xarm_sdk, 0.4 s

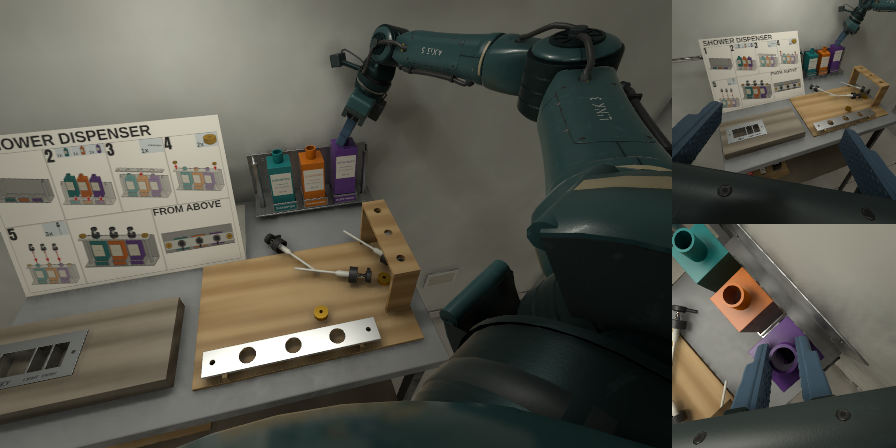R 578 -484 183, 34 22 -91, 54 -84 -1, 23. L 262 330 405, 62 -72 -32, -79 -59 -18, 110. Base. Head -40 44. Camera 92 -53 535, 55 -46 -69, -64 -77 0
right.set_servo_cartesian([577.9, -484.3, 182.7, -179.7, -23.9, 32.3])
right.set_gripper_position(178)
left.set_servo_cartesian([261.6, 330.4, 405.1, -151.1, -68.6, -80.2])
left.set_gripper_position(850)
base.move(0.0, 0.0, 0.0)
head.move(-40.1, 43.9)

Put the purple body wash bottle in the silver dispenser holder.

right.set_servo_cartesian([577.9, -484.4, 173.1, -179.7, -23.9, 32.3])
right.set_gripper_position(0)
